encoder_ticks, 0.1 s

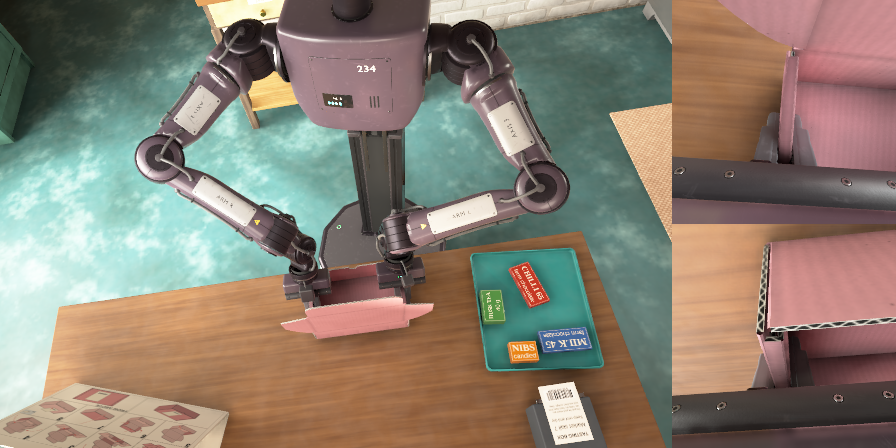R joints 81 32 -122 102 -34 -36 -46, 486 -88 26, 45 12 -88, -26 97 0, 9. L joints 70 34 -108 107 -62 -52 -7, 435 132 28, 45 12 -89, 26 -97 0, 9. Torso joints 852. Base. Camera 836 173 1207, -45 -18 -88, -15 98 -12
2971,2410,658,3209,1656,1641,1524,9,2841,2435,816,3267,1338,1458,1972,9,852,0,0,2048

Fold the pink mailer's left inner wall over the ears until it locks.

2960,2407,644,3195,1689,1631,1505,8,2841,2418,775,3262,1380,1403,1975,8,849,0,0,2048
